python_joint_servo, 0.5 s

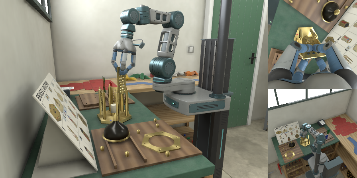R joints -11 -7 -23 120 0 71 28, 481 117 257, 19 6 -98, 97 -18 18, 2, tips 0 -11 155, 11 0 156, 0 10 157, -11 0 156. Torso joints 585. Base. Camera 693 1013 394, -28 -93 -24, -96 30 -1
arm.servo_j([-0.193, -0.128, -0.407, 2.099, 0.006, 1.244, 0.495])
arm.gripper.move(0.002)
arm.move_thumb(0.000, -0.011, 0.155)
arm.move_index(0.011, 0.000, 0.156)
arm.move_middle(0.000, 0.010, 0.157)
arm.move_ring(-0.011, 0.000, 0.156)
torso.move(0.585)
base.move(0.000, 0.000, 0.000)

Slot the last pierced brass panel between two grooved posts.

arm.servo_j([-0.193, -0.130, -0.374, 2.321, 0.004, 0.988, 0.499])
arm.gripper.move(0.000)
arm.move_thumb(0.000, 0.011, 0.141)
arm.move_index(-0.023, 0.000, 0.129)
arm.move_middle(0.000, -0.027, 0.127)
arm.move_ring(0.023, 0.000, 0.129)
